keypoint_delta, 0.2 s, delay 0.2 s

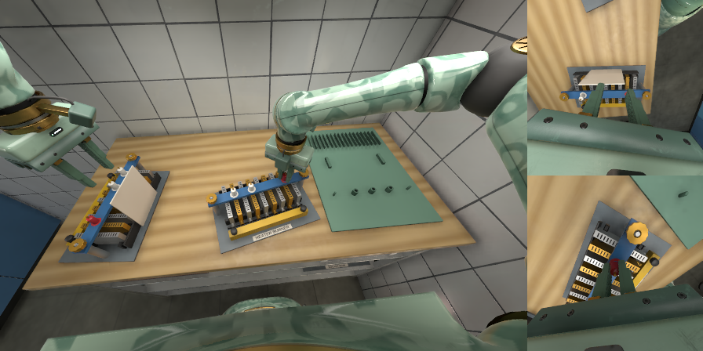R 63 410 312, 1 100 0, 87 0 -49, 14. L -340 280 223, 1 100 0, -24 0 -97, 38. Base. Camera 518, 0 79 61, 100 0 0

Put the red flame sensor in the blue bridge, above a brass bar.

R501502499511500494488501508 L500500500 B500500500
